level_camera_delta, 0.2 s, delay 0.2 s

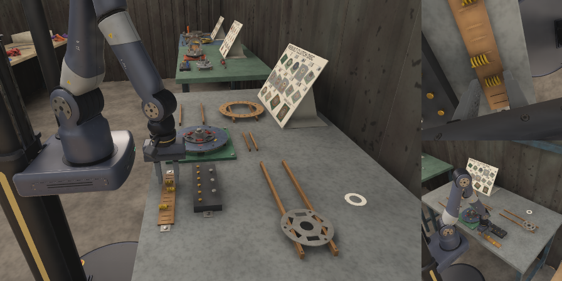R -136 471 686, 0 100 1, -100 0 -7, 35. Base. Camera 498, -1 46 89, 100 3 0

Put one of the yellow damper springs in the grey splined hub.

R500501500500500500485 B500500500
